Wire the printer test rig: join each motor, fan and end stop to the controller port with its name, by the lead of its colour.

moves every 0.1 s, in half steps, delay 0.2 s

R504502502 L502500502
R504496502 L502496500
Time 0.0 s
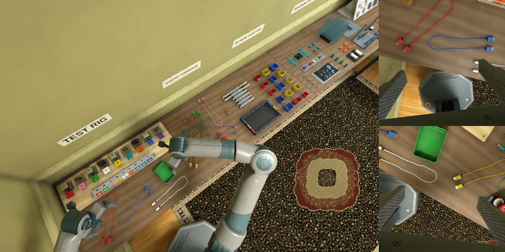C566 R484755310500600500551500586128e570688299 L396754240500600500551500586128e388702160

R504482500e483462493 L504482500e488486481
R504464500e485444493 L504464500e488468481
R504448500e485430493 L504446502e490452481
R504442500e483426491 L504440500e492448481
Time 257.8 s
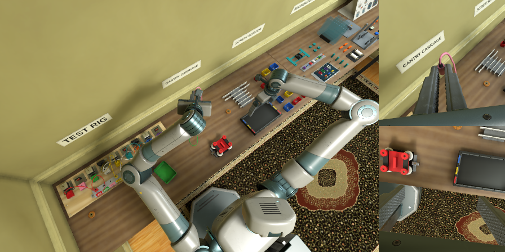C566 R594739384500600500581500559128e667668339 L503684373506557582600500493011e442699286

L477498466502504498500
L458500444504506496500
L444502425504510496500
L433502412504510494500
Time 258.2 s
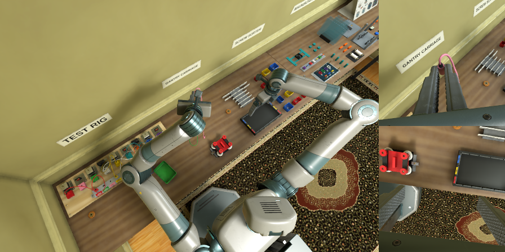C566 R595739384500600500581500559128e667668339 L501683370507557582600499491011e438701283

L428500404504512494500
L428500402504512494500
L426500400506512495500
L426500400506512495500
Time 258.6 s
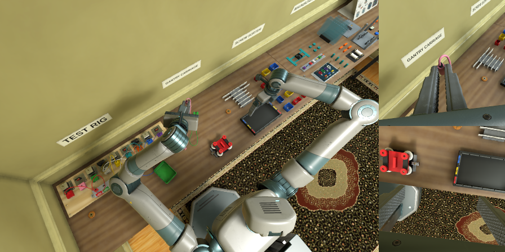C566 R594739384500600500581500559128e667668339 L491683357513554583599497486011e427707274

L426500400506512495500
L426500400506512495500
L426500400506512495500
L426502400506512495500
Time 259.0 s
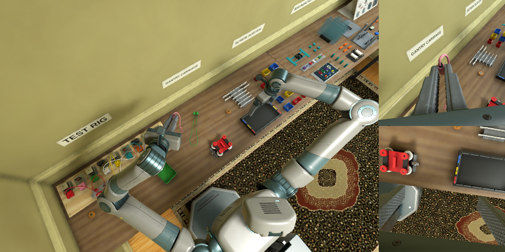C566 R594739384500600500581500559128e667669339 L476683338522549584597494478011e412717254

L426502402506512495500
L426500402508510495500
L426500402508510495500
L426500402508510495500
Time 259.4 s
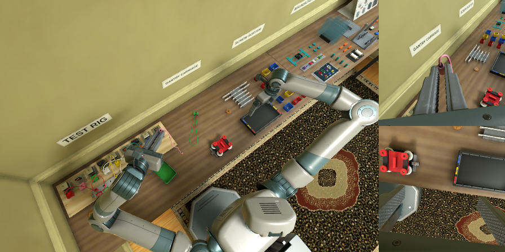C566 R594739384500600500581500559128e667669340 L465683322529545585595492471011e406724240

L426500402508510495500
L426502402508510495500e491548415
L426506402508510497500
L428520402508512501500
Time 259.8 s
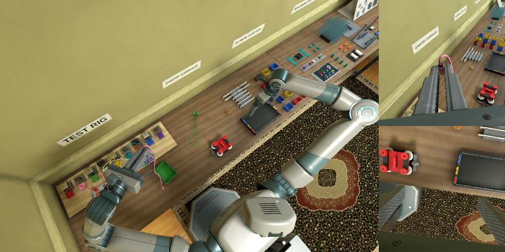C566 R594739384500600500581500559128e667669340 L449683303537538585593491464011e401736217

L428534402507512509500
L430556400507512517500
L430570400506512523500e514560427
L432580402504514526500
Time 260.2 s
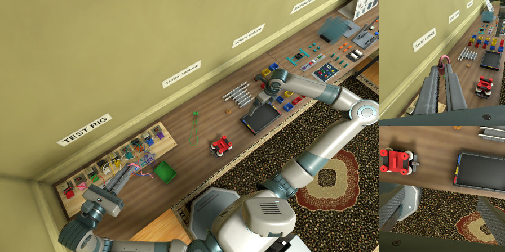C566 R594739384500600500581500559128e667669340 L436686285542534584590495457011e402746201

L434584404504514526500e523550418
L433586406502514526500e525544418
L435586406502512524500e526544432
L442580423495506514500e526532432
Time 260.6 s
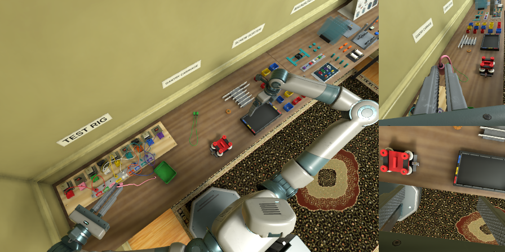C566 R594739384500600500581500559128e667669340 L424700268543537582586510450011e406757187

L450576448484496499500e525508416
L462566479472480480500e524482404
L474558502463468463500e519472421
L480552518460458453500e515474441
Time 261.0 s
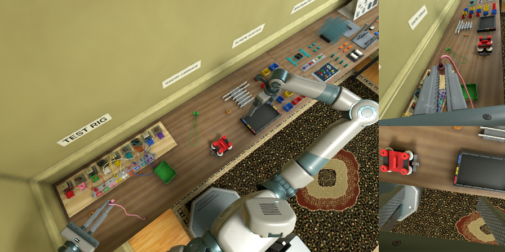C566 R594739384500600500581500559128e667669340 L413714256543542580585512448011e411761173

L482550527462456451500
L475548534475456462500
L466542541492460481500
L453536556515466511500
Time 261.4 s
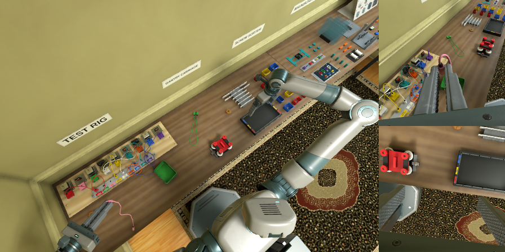C566 R594739384500600500581500559128e667668340 L409722258537549579593481468011e413758165

L440530567535474541500
L430528574547478560500
L420530576549482566500
L410540573543488562500
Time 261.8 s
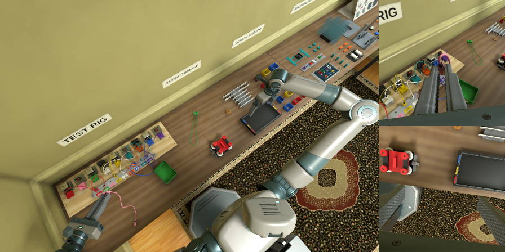C566 R594739384500600500581500559128e667668340 L400729270516543589599488489011e417773169

L402552566536494555500
L403572558523498542500
L410590549510500527500
L433612537493500509500
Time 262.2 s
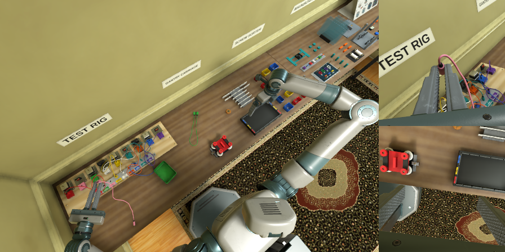C566 R594739384500600500581500559128e667668340 L383737282498521598596526496011e424791181

L454630524478500494500
L471644516467500485500
L479650510464498479500
L483652509462496477500e494494503
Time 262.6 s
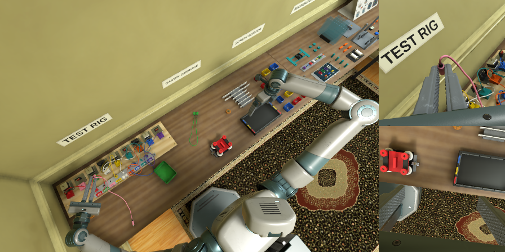C566 R594739384500600500581500559128e667668340 L371757289498526597595530494011e425794184

L485652511462494477500e493496511
L485652511460494477500e490494519
L485650509460494479500
L487642507465494481500
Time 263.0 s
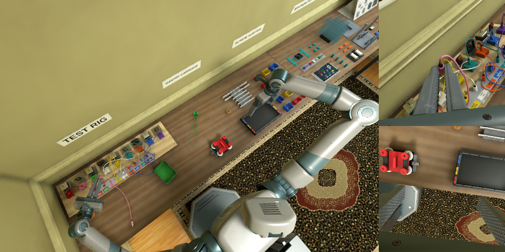C566 R594739384500600500581500559128e667668340 L368784292501547588598515491011e425794185

L490628505473494486500
L494610503483496491500
L498590500
L500566498496498500500
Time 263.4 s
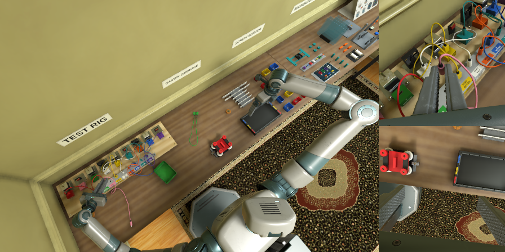C566 R594739384500600500581500559128e667668340 L366809293505563577600501492011e424794190

L502546498
L502526498
hold
hold
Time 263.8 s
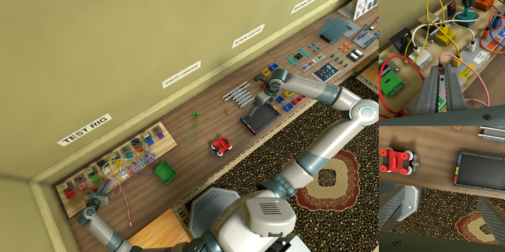C566 R594739384500600500581500559128e667669340 L365820293505566575600500493011e426797190

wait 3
L502498500
hold
hold
L502500500
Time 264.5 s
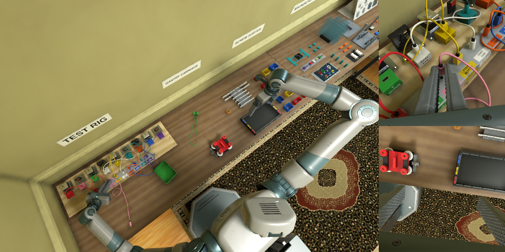C566 R594739384500600500581500559128e667668340 L365821293505566575600500493011e426797190

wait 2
L497504494
L493508489
L495516488
L499520492
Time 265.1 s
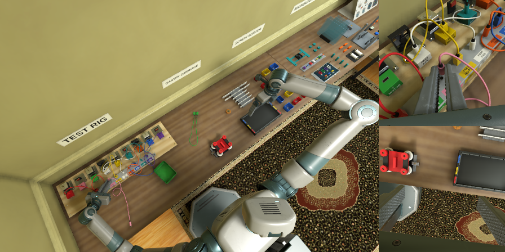C566 R594739384500600500581500559128e667668340 L365821293505566575600500493011e426797190

L502524494
L504528496
L504532494
L504534494
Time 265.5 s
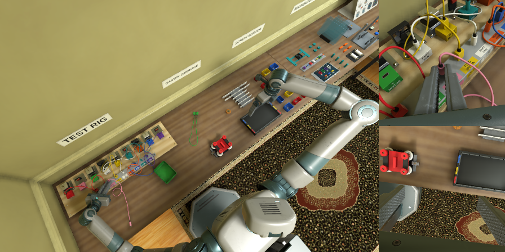C566 R594739384500600500581500559128e667668340 L364824292504564576600501493011e427798189

L504534494
hold
hold
hold
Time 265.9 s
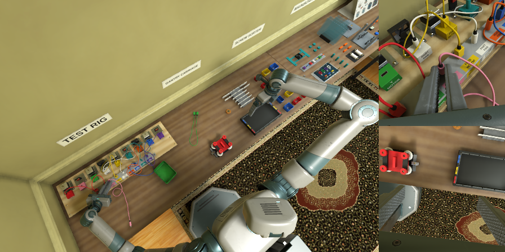C566 R595739384500600500581500559128e667668340 L364825292504563577600501494011e428799189

L504514496
L502504498
L502500498
L502500498496502498513
L502498498
hold
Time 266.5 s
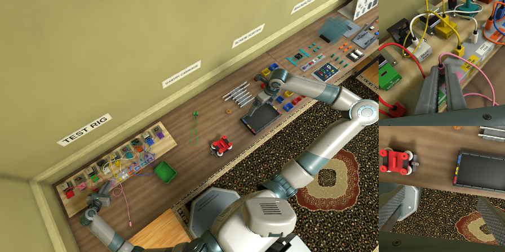C566 R594739384500600500581500559128e667669340 L364825292505565576600500493013e427798190

hold
L500500498
L501494492
L499486486
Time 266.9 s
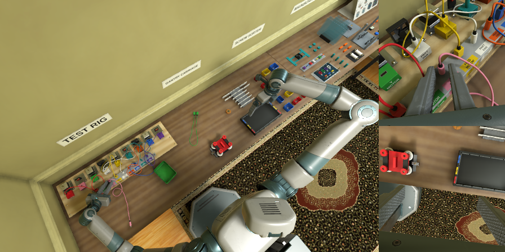C566 R594739384500600500581500559128e667668340 L365824292505565575600500493024e427798190

L500468474500502502500
L497452464502504502500
L496430453506510504500
L494416449507516507500
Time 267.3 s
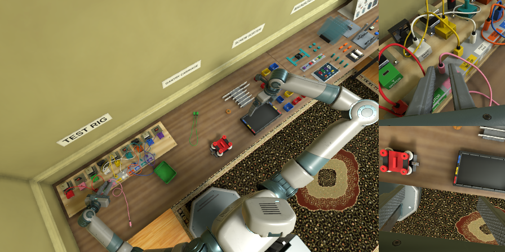C566 R594739384500600500581500559128e667668340 L364821289505566575600500492024e426796186

L498410448502520504500
L506414448492524499500
L522434454473524490500
L538458457454522478500
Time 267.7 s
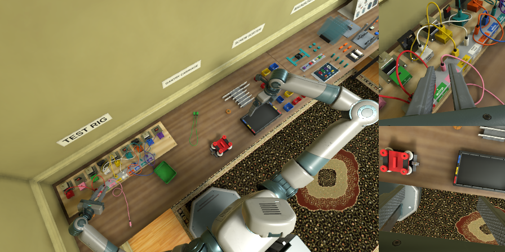C566 R594739383500600500581500559128e667668340 L363806280511564576598503483024e421787181

L549478460436518471500
L554486458429516466500
L547490464434512470500
L538492473448510478500e468446570
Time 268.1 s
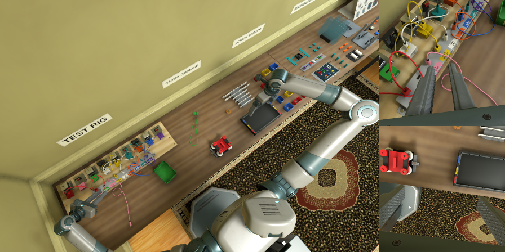C566 R594739384500600500581500559128e667668340 L369799274527578557595488472024e413776186

L532494481459510483500e472438546
L528494480463508483500e471422530
L526494480465508483500e474416524
L526498482467506485500e476418526
